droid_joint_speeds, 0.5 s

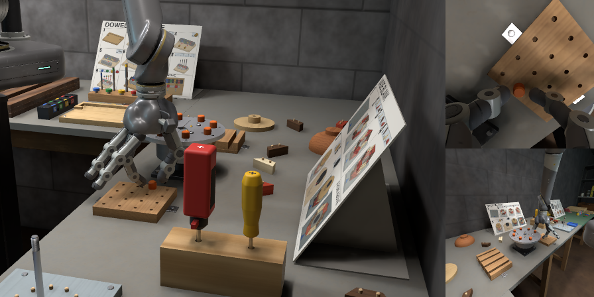R joints -43 42 -32 121 37 35 83, 494 117 51, 0 0 -100, -42 -91 0, 25, tips 0 -25 175, 30 125 157, 0 23 178, -30 125 157. Torso joints 785. Camera 1241 -630 478, -57 76 -33, 80 61 3

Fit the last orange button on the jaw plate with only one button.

[0.02, 0.03, 0.02, -0.02, 0.02, 0.00, 0.00, 0.86, 0.000, 0.006, 0.002, 0.000, 0.000, 0.000, 0.000, -0.008, 0.000, 0.000, 0.000, 0.000, 0.000]
